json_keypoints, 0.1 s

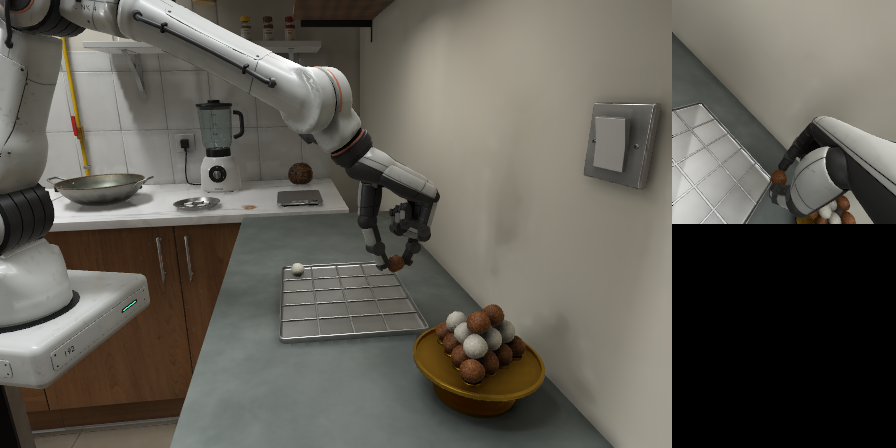R 713 94 138, 3 -2 -100, 88 47 2, 12, tips 21 43 177, 22 89 178, 10 63 92, -14 60 82, -31 58 74. Base. Camera 727 -586 397, -16 94 -29, 99 16 -2
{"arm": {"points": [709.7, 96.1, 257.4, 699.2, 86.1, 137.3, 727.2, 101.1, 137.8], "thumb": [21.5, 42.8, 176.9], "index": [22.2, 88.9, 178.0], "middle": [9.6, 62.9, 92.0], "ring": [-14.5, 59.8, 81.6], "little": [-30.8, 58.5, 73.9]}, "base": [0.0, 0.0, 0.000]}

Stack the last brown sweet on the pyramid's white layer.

{"arm": {"points": [740.6, 53.2, 270.3, 736.7, 43.7, 150.3, 753.8, 54.0, 150.6], "thumb": [22.2, 49.6, 175.4], "index": [23.0, 82.6, 176.3], "middle": [9.6, 63.0, 91.9], "ring": [-14.8, 60.2, 81.5], "little": [-30.2, 58.4, 73.7]}, "base": [-0.1, 0.0, 0.000]}
